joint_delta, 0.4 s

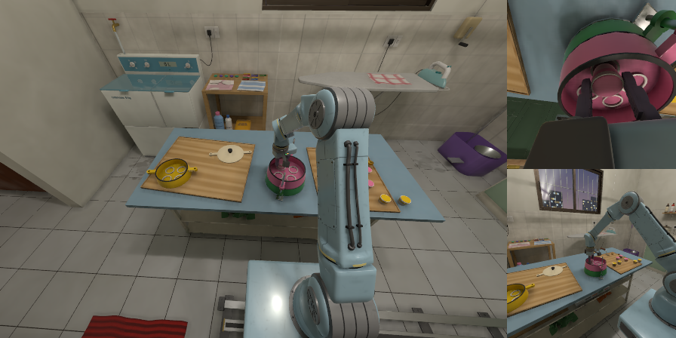R joints -5 38 8 97 -20 53 -22, 586 96 100, -1 0 -100, 41 -91 -1, 40. Torso joints 468. Base. Camera 19 188 675, 67 3 -74, 4 -100 0

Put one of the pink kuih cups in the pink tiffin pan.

R495508494508501476517506 B500500500
